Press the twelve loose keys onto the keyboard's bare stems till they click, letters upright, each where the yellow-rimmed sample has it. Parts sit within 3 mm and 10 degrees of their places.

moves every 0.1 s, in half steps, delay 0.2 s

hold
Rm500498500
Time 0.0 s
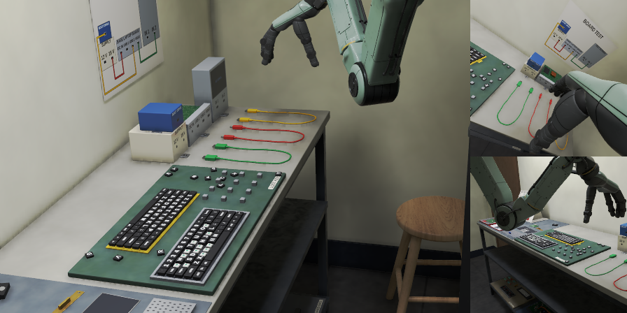C523 R528631719500600500409500541115t519487648i527625649m505626650r484626645e571627645

Ri497500500m500477498r500488501
Ri495500500m501448482r500451492
Ri493500499m502435455r502429465
Rm502451449r503438437
Rm502478463r503470443
hold
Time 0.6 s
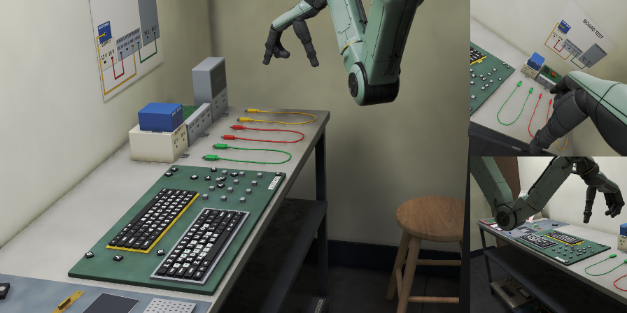C523 R528631719500600500409500541087t519487648i521623649m506564620r484564626e571627645

Rm501498492r500500491
Ri499500500m500500494r500500498
R498496496500502500500t500503501i500497500
R498490490500508500500t500507501i500494500
R496490482500514500500t500510501i500491500
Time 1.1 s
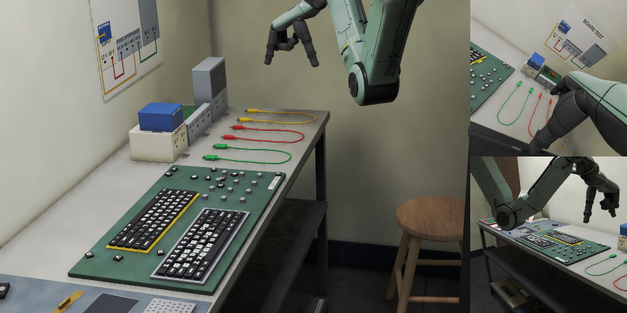C523 R528631719500600500409500541080t520487647i520620650m508552591r486548580e571627645

R494496470500522500500t500511501i500491500
R491504465500526500500t500511500i500490500
R491508465500528500500t500511500i500489498
R491514465500528500500t500510500i500489492
R491520465500528500500t500508497i501489486
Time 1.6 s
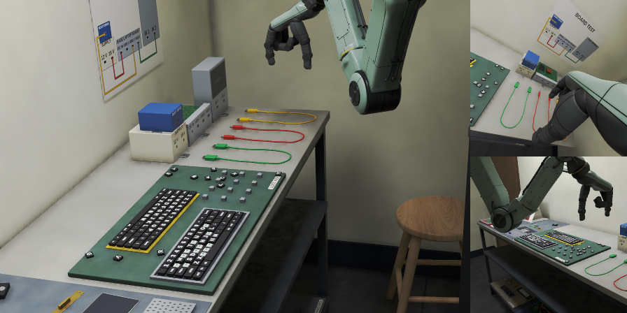C523 R527630712500600500418500557058t520502649i520606650m508553590r486548580e571630639

R492524466500528500500t500509491i502491483
R491526465500528500500t501510485i502491488
R491528465500528500500t502510482i502491494
R491532465500528500500t502509488i502490499
R491538465500528500500t501509494i501495500
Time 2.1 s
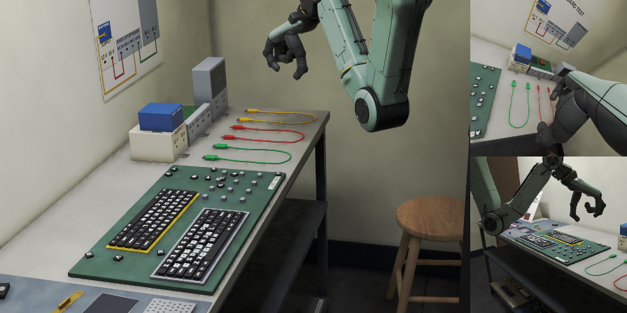C523 R524637702500600500437500577033t521518638i522588631m508553590r486548580e572635623

R491540465500528500500t500510499i500495500
R491542465500526500500
R493546464502526499500t500505500
R493550464500528500500t501499499i501497499m500500499r500500499
R491552465500528500500t501506497i502490496m500500497r500500497
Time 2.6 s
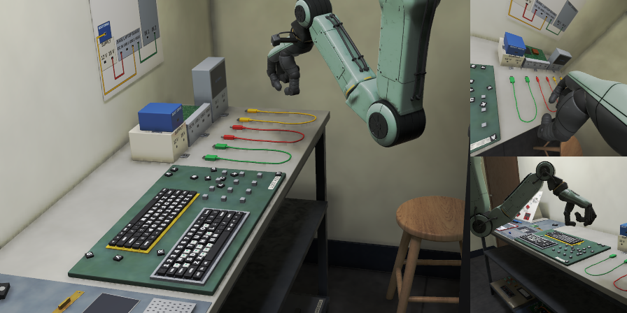C523 R522647693500600500460500592015t522532629i523580631m508553590r486548580e576637608

R492554466500528500500t500499500i500501500m500500501r501500500
R491556465500528500500t500501500i499500500m500500501r500500501
R491558465500528500500i499506502
R491560465500528500500
R491564465500526500500
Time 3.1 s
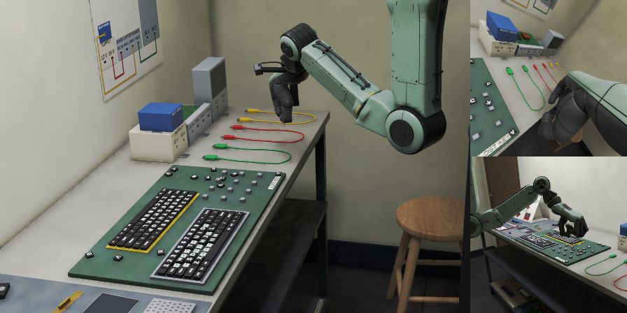C523 R520662683500600500486500599012t522533628i523577630m508553590r487548580e584637597

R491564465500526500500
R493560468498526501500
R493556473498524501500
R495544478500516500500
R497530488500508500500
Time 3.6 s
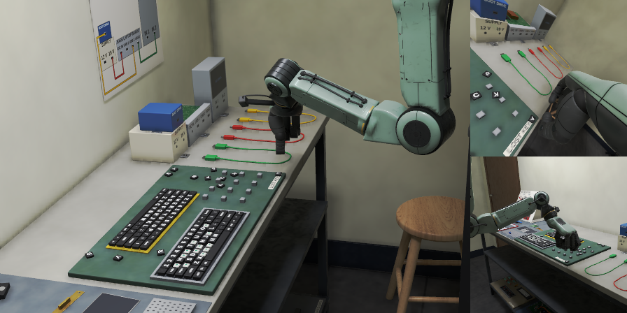C523 R518679674500600500512500599013t523533628i523579630m508553590r486548580e589637596

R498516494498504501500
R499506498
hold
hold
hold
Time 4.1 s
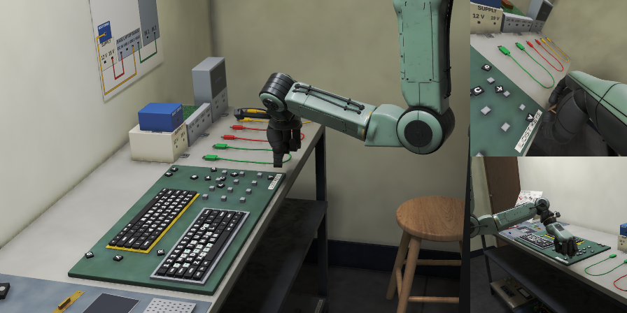C523 R517685671500600500518500598013t523533628i523579630m508553590r486548580e589637596

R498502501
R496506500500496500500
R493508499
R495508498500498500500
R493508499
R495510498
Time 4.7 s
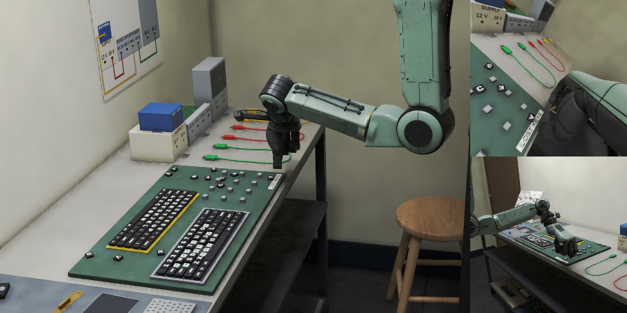C523 R516686671500600500517500599013t523533628i523579630m508553590r486548580e589637596

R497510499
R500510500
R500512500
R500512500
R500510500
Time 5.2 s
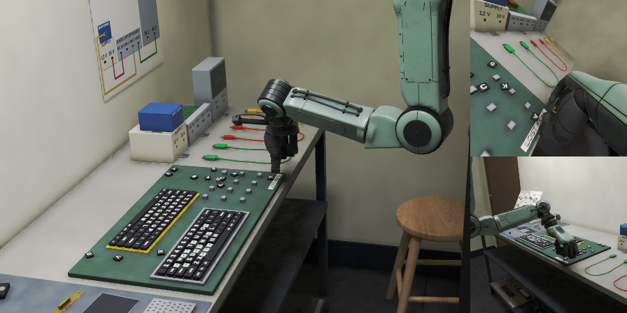C523 R515689671500600500516500599013t523533628i523579630m508553590r486548580e589637597

R500510500
R500512500
R500512500
R500510500
R500510500
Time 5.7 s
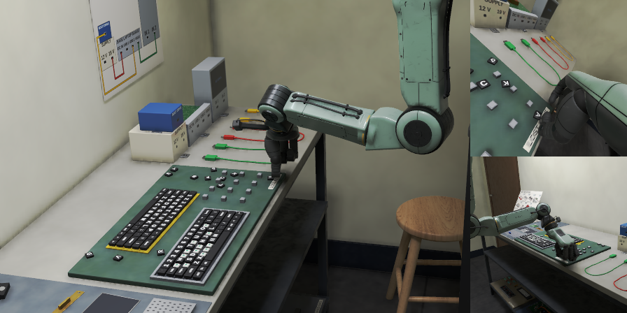C523 R515692671500600500516500599013t523533628i523579630m508553590r486548580e589637597

R500510500
R500512500
R502512499
R500500500
hold
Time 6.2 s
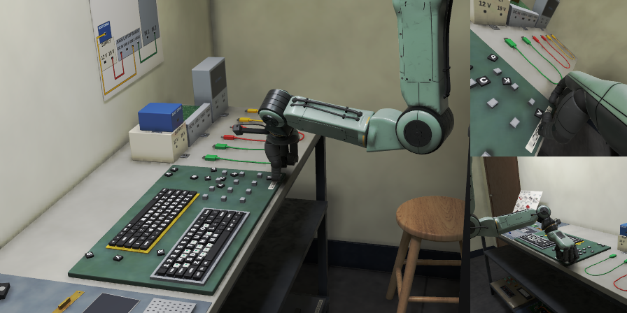C523 R515695671500600500516500599013t523533628i524579629m508553590r486548580e589637597

Ri499500501
hold
Ri499501502
hold
Rt500501500i500499501
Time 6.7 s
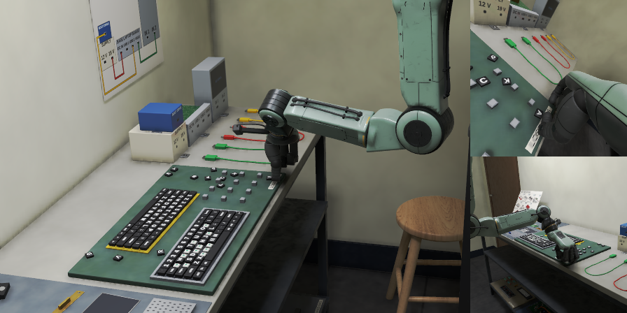C523 R515695671500600500516500599013t523533628i523579630m508553590r486548580e589637597

R500500500i500499500
R500496500t500504499i501496498m500500497r500500497
Rt500506499i501494498m500500496r500500496
Rt500506499i501495498
Rt500504499i500496499m500500496r500500496
Rt500498501i500500502m500500504r500500503
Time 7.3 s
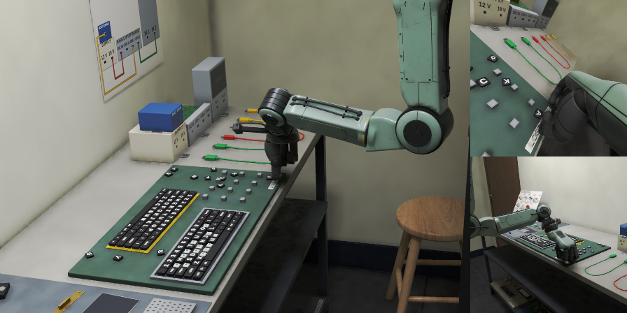C523 R515694671500600500516500599008t523537628i524575629m508553587r486548577e589637597

Rt499500501i500498502r500500504
Rt499501502i500497502
Rt499503500i500495500
Rt500504500i500495500
Rt501504500i501495500
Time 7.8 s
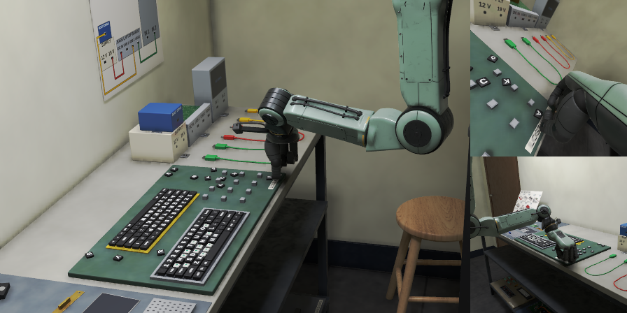C523 R515694671500600500516500599004t522539628i524572631m508552589r486548579e589637597

Ri501495500
Rt500504500i501495500
R500498500t500504500
R500490500t500504500i500498500
R497482499500498500500t500504500
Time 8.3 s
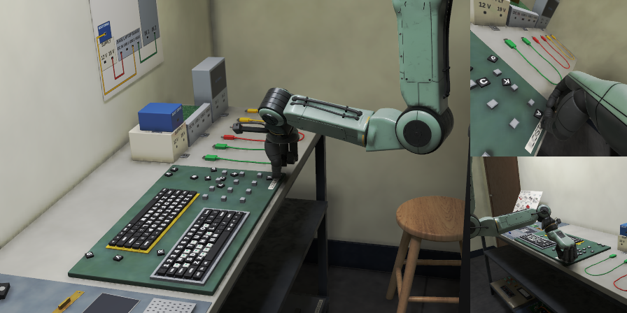C523 R515694671500600500516500599000t523544629i525564631m508552590r486548579e589637597

R489480494500490500500t500500499i500498499
R477482486500480500500t500502498i500497498m500500497r500500498
R455482472500460500500m500499496r500500497
R434484459500442500500r500500496
R428486449500434500500m500500496r500500497
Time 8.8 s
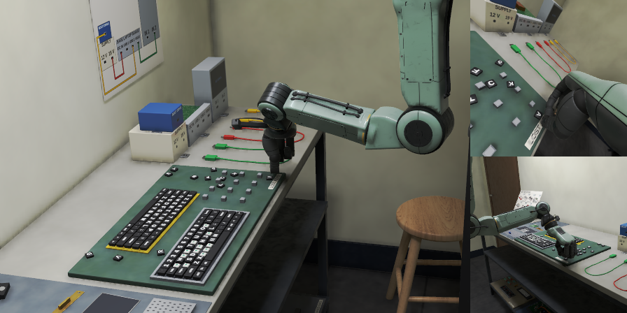C523 R512690670500600500508500600000t522547629i525563631m508552589r486548579e589637597

R427486442501432502500r500501497
R427488438499432503500m500501497
R430488434498432501500
R434488428498432501500r500500499
R436490423499432503500
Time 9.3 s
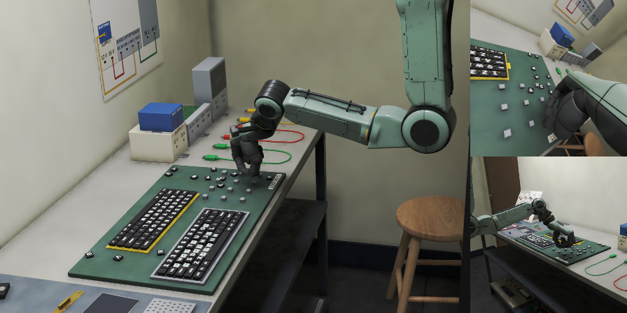C523 R494686655501600501450500587000t522547628i525562631m508552583r486549574e591637597

R441494419497432503500t500501499
R444498417496434502500
R449500413498432501500i500499499
R450500410498432501500
R457504405496432502500
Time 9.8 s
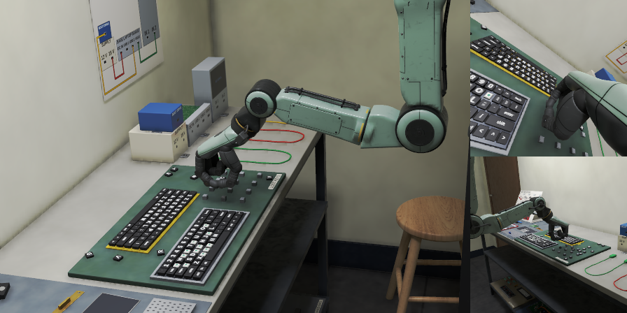C523 R477684634501600501408500540000t522547628i525562630m508553583r486549573e587637600

R460504402496432502500
R467504399496432502500
R472504396497432499500
R476506395497432499500
R481508391496432500500
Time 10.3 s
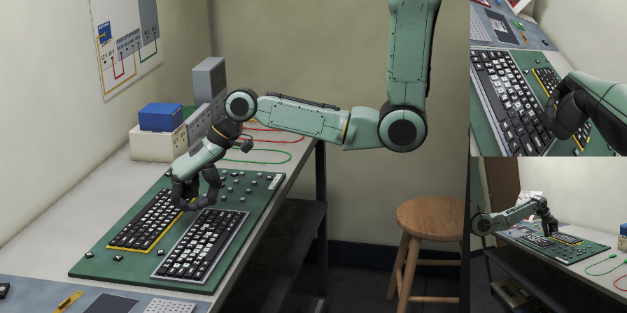C523 R465685608500600501403500476000t522547628i525562630m508553583r486549573e577637602

R486508388496432500500
R493508389498434501500t500502500i500498500
R499508398498440501500
R503508411497448499500i500498499
R504508439497464499500
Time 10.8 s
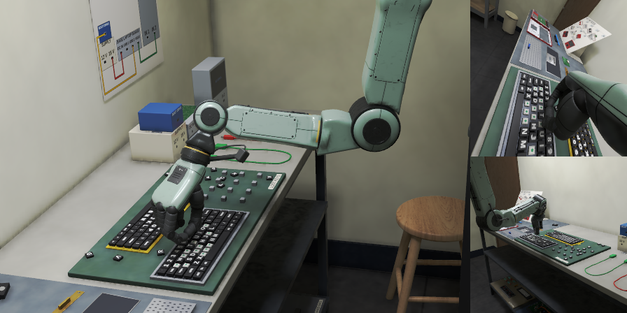C523 R461687578500600501437501423000t522547628i525562630m508553583r486549573e562636602

R504508468497480499500
R502506488497492499500
hold
hold
R499494518500510500500
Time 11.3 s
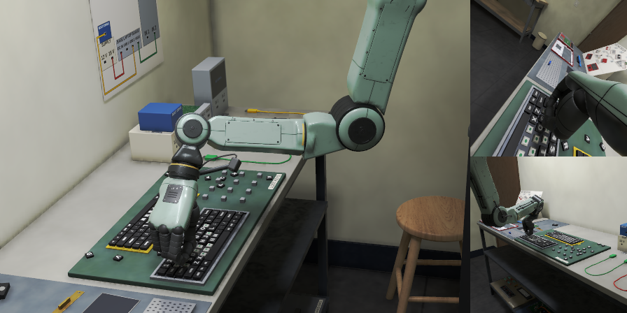C523 R462689564500600501462501408000t522547629i525562631m508553583r486549573e554634600

R499490538500524500500t500499499i500502499m500500501r500500501
R499488568500542500500t500493500i499509500m500499504r500499504
R501488593500558500500t500489502i498514500m500500506r500499506
R506490604500566500500t500490501i498513501m500500506
R511490604500568500500m500500503r500500503
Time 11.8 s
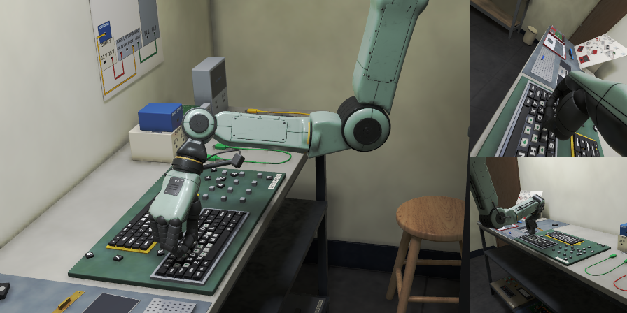C523 R461687572500600500446500416000t522545628i525565630m508552584r486549574e559635602

R514492603500568500500
R518494601503568501500
R523496599503568501500
R529496596502568499500
R534498594502568499500i500499500
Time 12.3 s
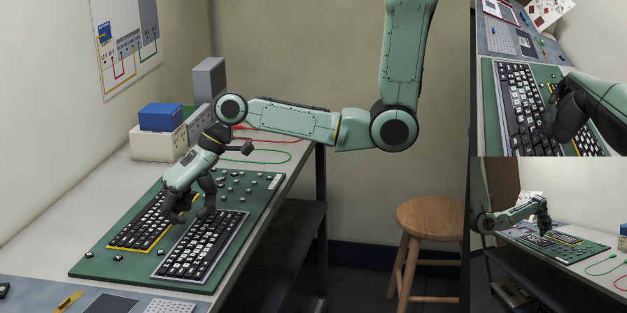C523 R464685600500600499406499465010t522536629i523578631m508552589r486548580e575637603

R537500591504568498500
R543500588504568498500
R546500585504568500500
R548504581502568499500
R551504578502568499500
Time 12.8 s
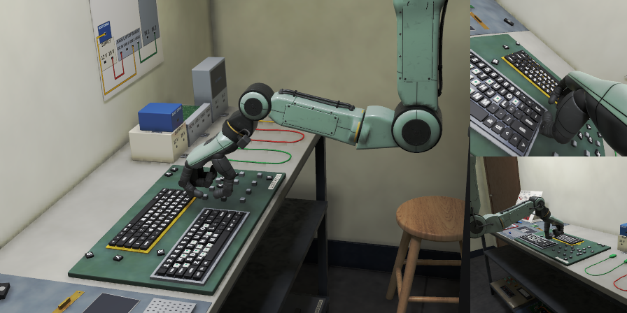C523 R474684626500600499404500529010t522535629i523577631m508552589r486548580e587637600

R556506574504568498500
R559508570504568498500
R560508568503568497500
R564508562501568497500
R567508558501568497500
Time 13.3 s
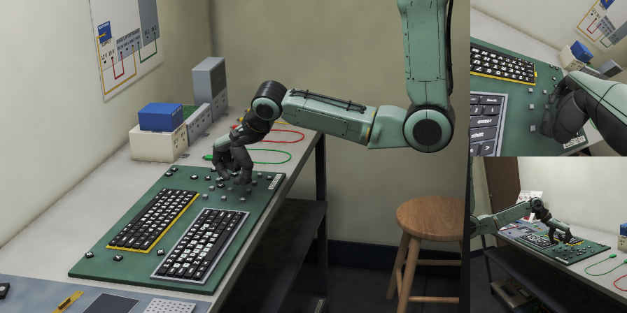C523 R489685647499600499441500581010t522535629i523577631m508552589r486548580e592637598

R567510554503568497500
R561510545503562497500
R551510537501552497500
R535510524501534497500
R518508512501518497500
